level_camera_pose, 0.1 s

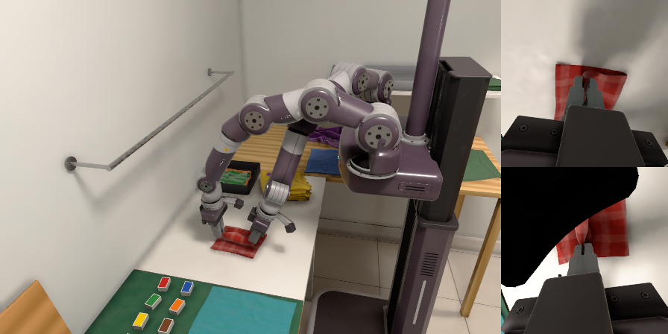R -26 759 909, -34 92 19, 32 -7 94, 2. L -145 760 951, 5 99 10, 36 -11 92, 8. Base. Camera 1565, -2 48 88, 100 5 0
R494690477466592519532493594002 L464690488505599510536489592008 B500500500

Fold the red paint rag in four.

R493691477466592520533492594000 L463691487505599511536488593006
